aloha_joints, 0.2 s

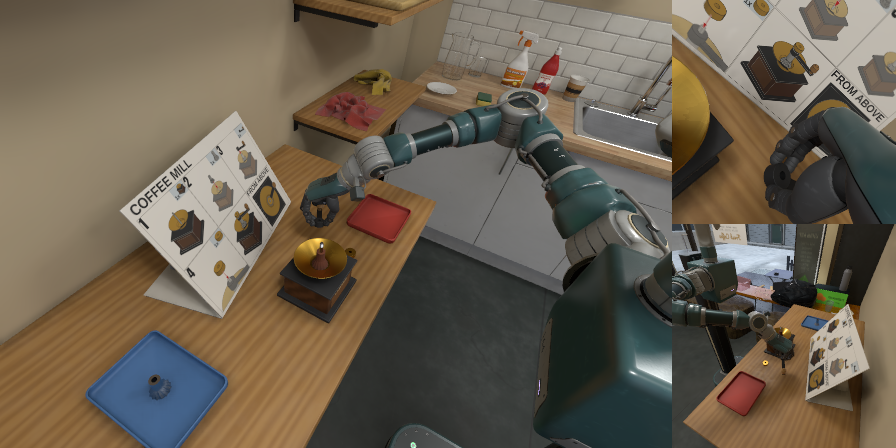R joints 107 56 -119 103 -107 42 -143, 593 -197 92, 0 0 -100, 95 32 0, 17, tips 15 30 124, 24 62 125, 6 63 125, -10 42 56, -22 41 51. Torso joints 706. Base. Camera 295 365 675, 30 -67 -68, -87 -48 9
[1.866, 0.981, -2.074, 1.796, -1.861, 0.725, -2.488, 0.18, 0.015, 0.030, 0.124, 0.024, 0.062, 0.125, 0.006, 0.063, 0.125, -0.010, 0.042, 0.056, -0.022, 0.041, 0.051, 0.706, 0.000, 0.000, 0.000]

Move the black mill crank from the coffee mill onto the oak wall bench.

[1.786, 0.959, -2.110, 1.769, -1.974, 0.640, -2.410, 0.03, 0.017, 0.050, 0.117, 0.022, 0.052, 0.122, 0.006, 0.053, 0.121, -0.010, 0.041, 0.057, -0.021, 0.041, 0.051, 0.708, 0.000, 0.000, 0.000]
